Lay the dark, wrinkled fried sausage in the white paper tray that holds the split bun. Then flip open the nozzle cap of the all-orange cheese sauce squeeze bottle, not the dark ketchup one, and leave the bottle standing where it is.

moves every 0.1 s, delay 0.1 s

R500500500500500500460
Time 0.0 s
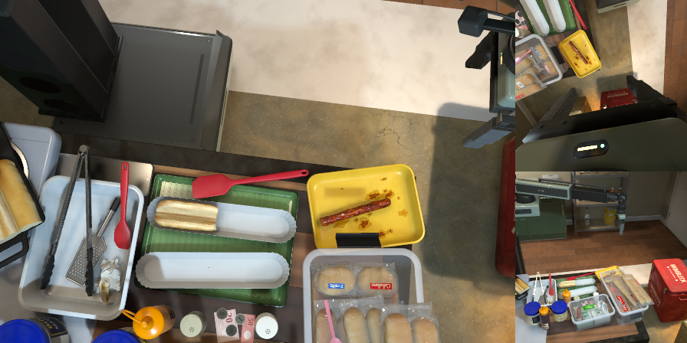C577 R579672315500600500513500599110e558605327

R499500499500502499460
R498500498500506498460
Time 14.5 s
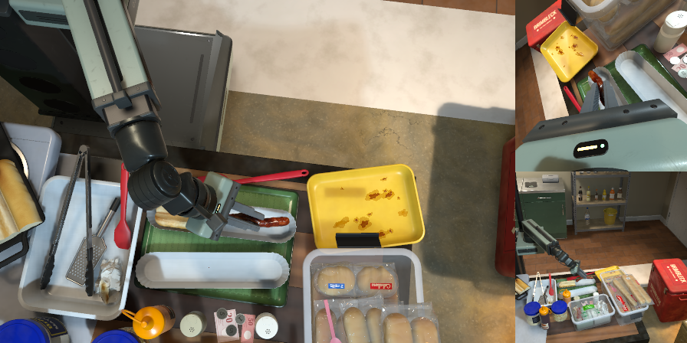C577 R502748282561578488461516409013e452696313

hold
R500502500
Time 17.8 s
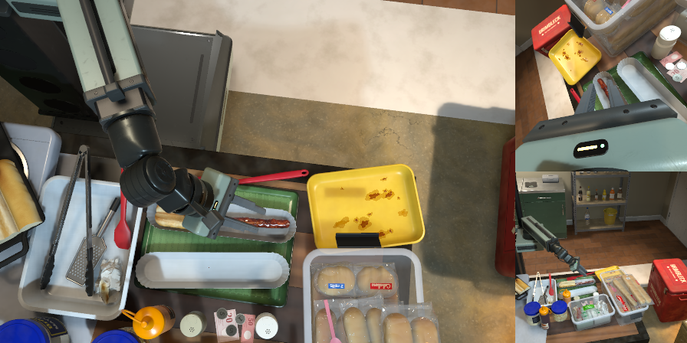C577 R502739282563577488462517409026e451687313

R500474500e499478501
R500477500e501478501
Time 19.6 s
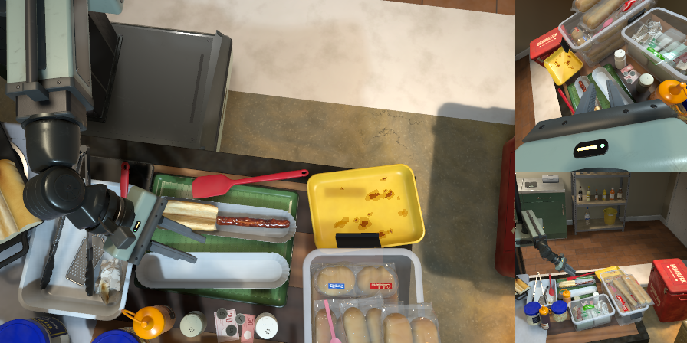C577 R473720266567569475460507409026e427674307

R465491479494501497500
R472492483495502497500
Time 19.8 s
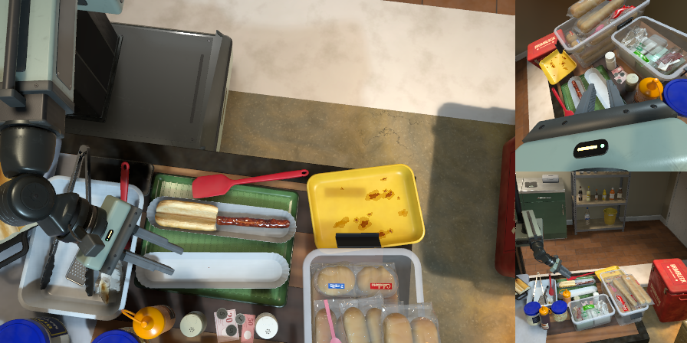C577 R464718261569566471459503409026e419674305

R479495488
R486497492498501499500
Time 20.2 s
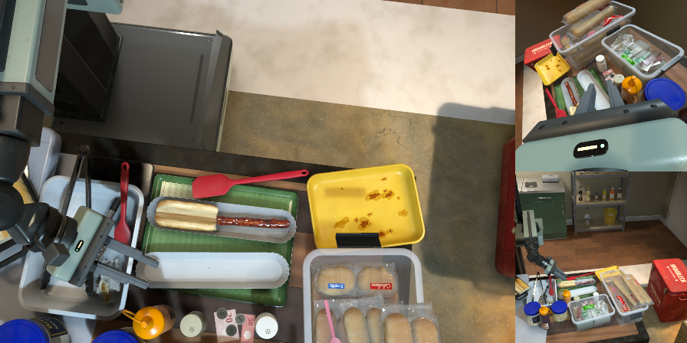C577 R456716256570563467458500409026e410674302

hold
hold
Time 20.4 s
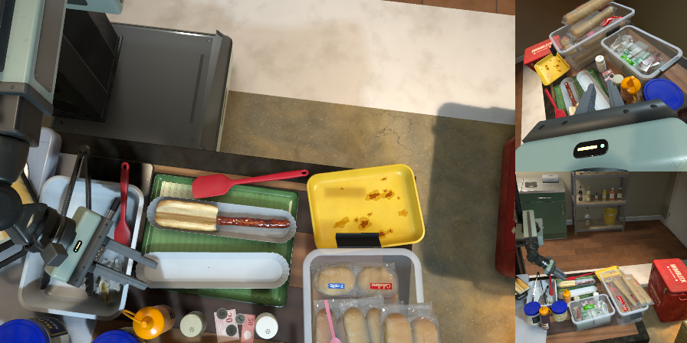C577 R456716256570563467458500409026e410674302

hold
R500500493500500500524
R499500486
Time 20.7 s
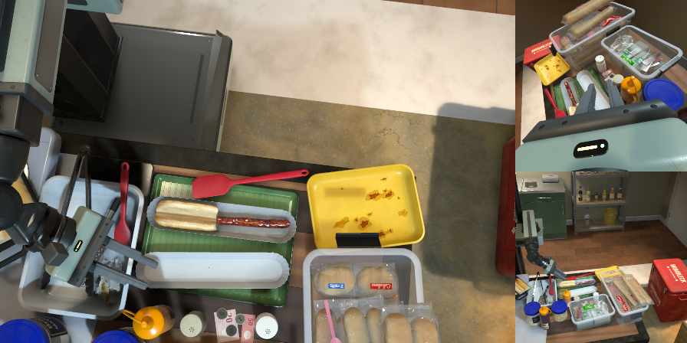C577 R456716256570563467458500409026e410674303

R499501477
R498502472501500501500
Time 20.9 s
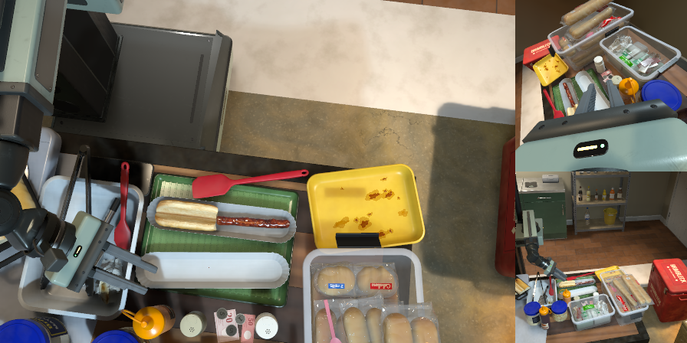C577 R456716253570563467458500409026e410674299

R498503471
R499503473501500502500
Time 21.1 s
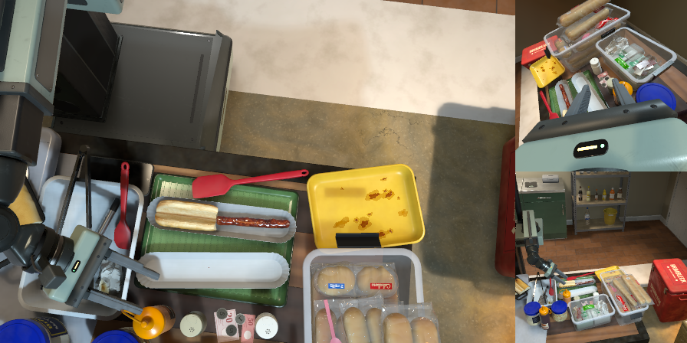C577 R456717247570564468458500409050e409674293

R499504478
R499505482501500503500
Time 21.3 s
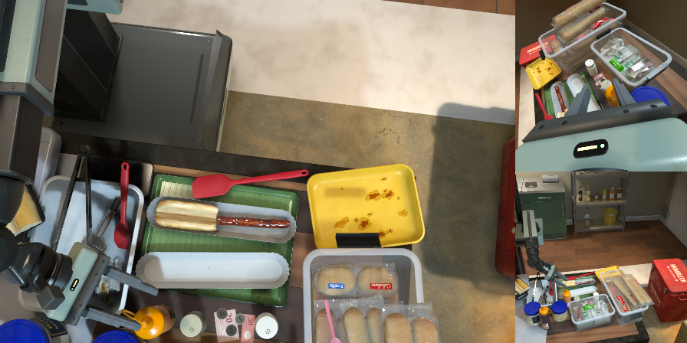C577 R455717241569565469458501409050e409674287

R500505487
R500503491500500502500
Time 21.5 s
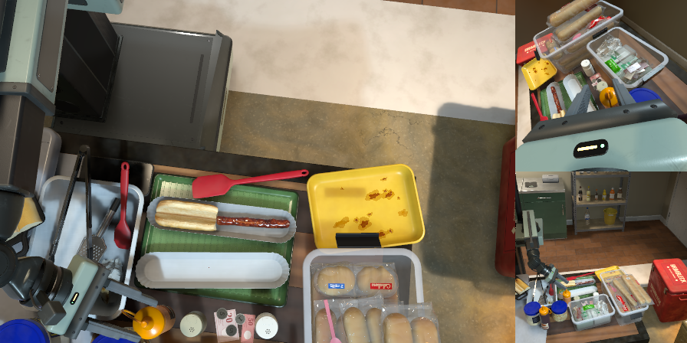C577 R455718237568566469458500409050e410674282

R499502495
hold
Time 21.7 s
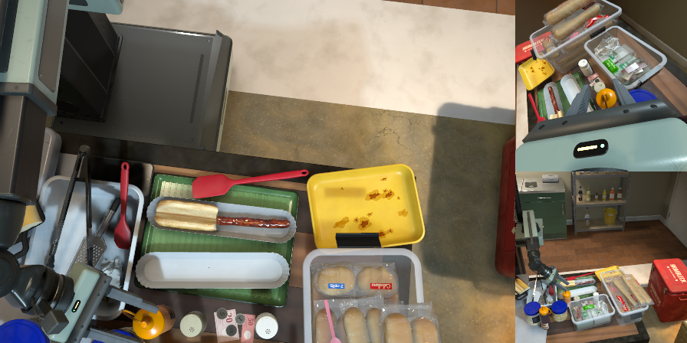C577 R455719235567567469459500409050e410674280

R500500500
hold
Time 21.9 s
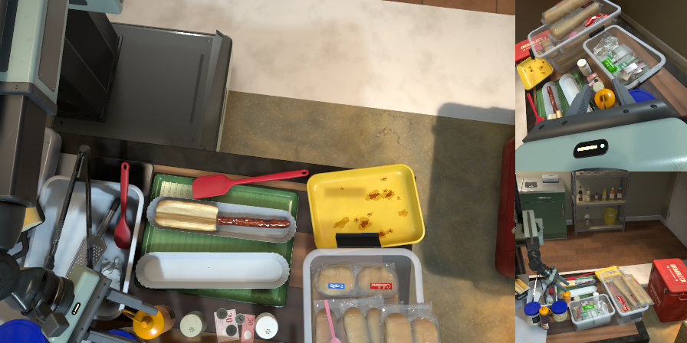C577 R455719234567568469458500409050e410674279

hold
R500505500502501502469
R500509500503502505500
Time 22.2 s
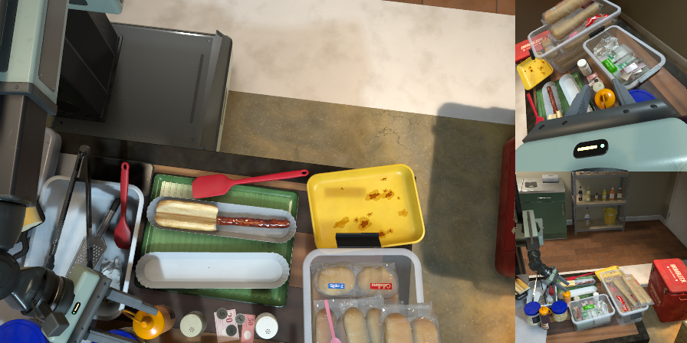C577 R455720234566568469458500409050e410674279

R500510500502502505500
R499507501502502504500
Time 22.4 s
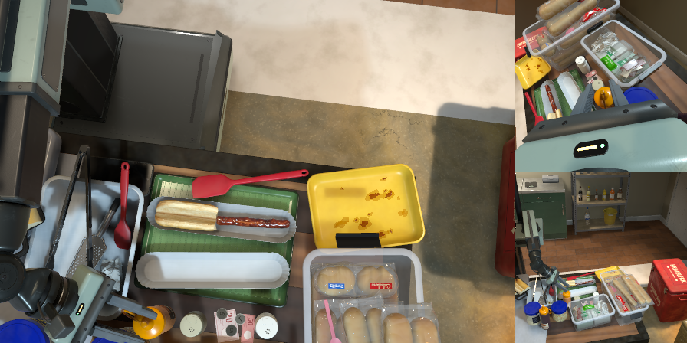C577 R455722234563571470457500410021e412674279

R500504501
R500502500
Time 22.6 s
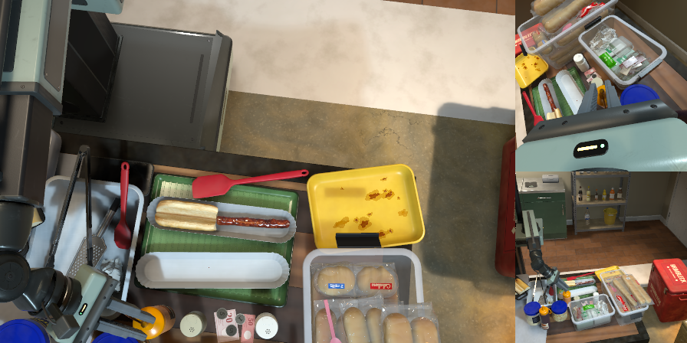C577 R455723234561573470456501410019e413674279

hold
R500500500500500500500
R500500500500500500497
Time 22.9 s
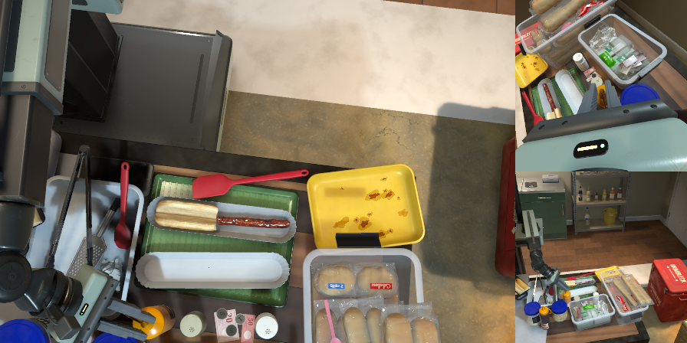C577 R455723234561574470455500410019e414674279

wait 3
R501500500500500500496
hold
R500500500500500500497
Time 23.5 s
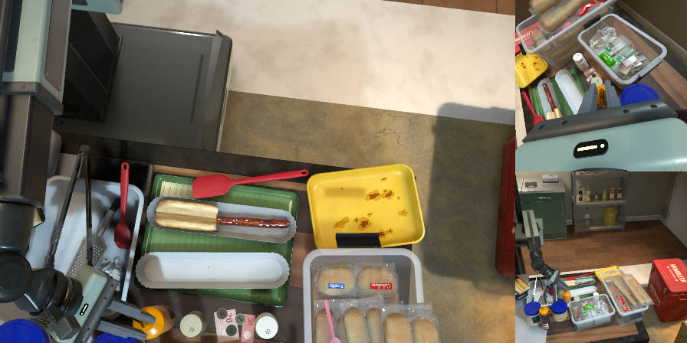C577 R455723234561574470455501410015e414674279

hold
R500500500500500500497
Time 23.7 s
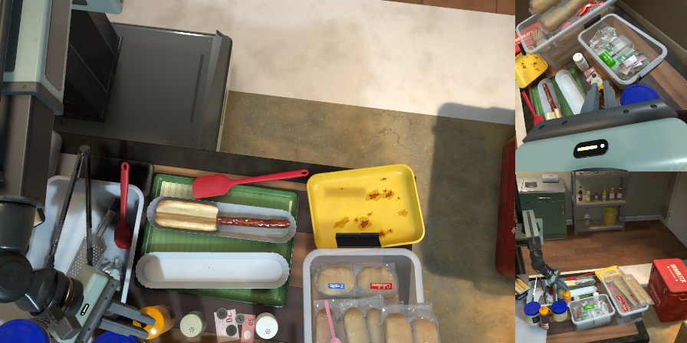C577 R455723234561574470455501410012e414674279

hold
hold
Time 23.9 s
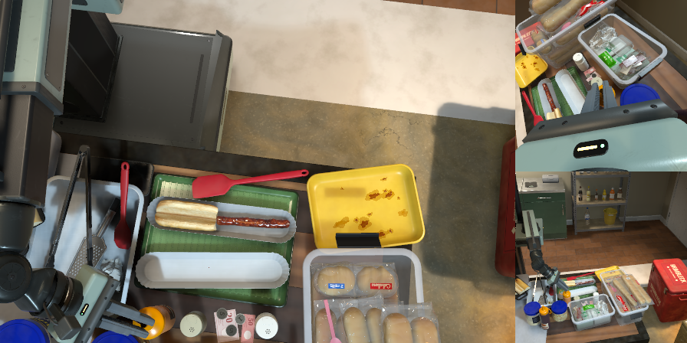C577 R455723234561574470455500410010e414674279

hold
R499499501499500500500
R498498501499500499496
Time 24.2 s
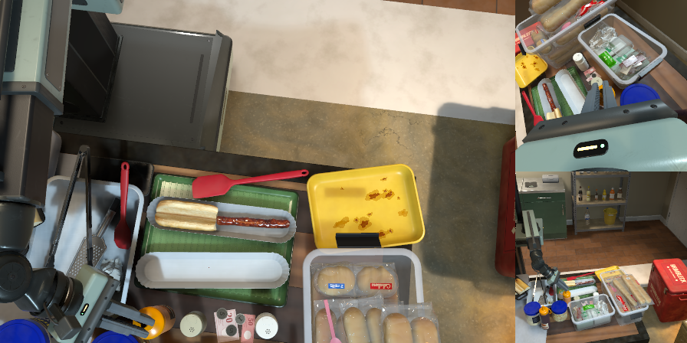C577 R455723234561574470455500410010e414674279

R496496502499500498509
R494496503499500498500
